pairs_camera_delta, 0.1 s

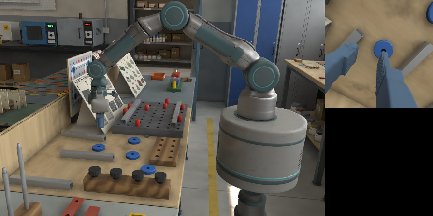R -271 73 1349, -3 95 31, 23 31 -92, 38. Base. Camera 598, 2 -95 -31

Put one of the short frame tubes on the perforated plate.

position x=-21 y=+23 z=-64 rotation rx=-0.8 ry=+10.8 rz=+3.8 | base forward=+0 left=+0 turn_left=+0.0
